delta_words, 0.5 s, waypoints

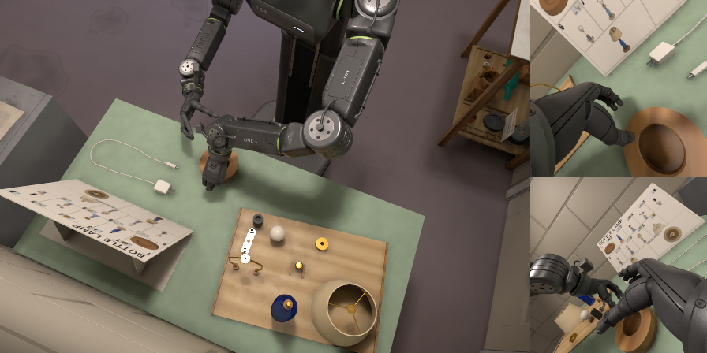R -164 984 581, 68 3 -73, -73 0 -68, 81, tips 13 -9 104, 18 87 105, 3 88 105, -10 88 102, -24 86 87. L -131 1062 449, 6 98 19, 39 -20 90, 47, tips 13 -9 105, 20 -69 106, 5 -69 106, -8 -34 56, -18 -33 50. Base. Camera 1126, 2 92 39, 100 -2 0

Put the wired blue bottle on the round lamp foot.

R right 1 near 1 tipaway 0t500500501i500500500m500501500r500500500l500500500 L right 119 up 87 near 139 tipnear 1 ccw 19 tipleft 12 open 1t500500500i500501500m500499500r500500499l500500500 B500500500
